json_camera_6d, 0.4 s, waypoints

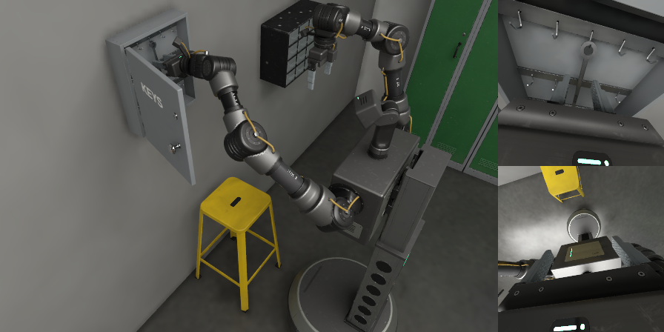R 240 -300 1327, 0 72 69, 59 -56 58, 110. L -302 -363 1337, -79 -24 56, 58 -57 58, 40. Camera 2110, 0 -72 -70
{"right": {"position": [0.240, -0.300, 1.327], "rotation": [-0.810, -0.404, 0.426, 0.587, -0.563, 0.582], "gripper": 0.110}, "left": {"position": [-0.302, -0.363, 1.337], "rotation": [-0.171, -0.788, -0.592, 0.582, -0.565, 0.585], "gripper": 0.040}}

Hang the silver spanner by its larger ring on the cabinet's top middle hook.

{"right": {"position": [0.240, -0.300, 1.326], "rotation": [-0.810, -0.405, 0.425, 0.587, -0.563, 0.581], "gripper": 0.110}, "left": {"position": [-0.243, -0.334, 1.304], "rotation": [-0.079, -0.756, -0.650, 0.581, -0.565, 0.587], "gripper": 0.040}}
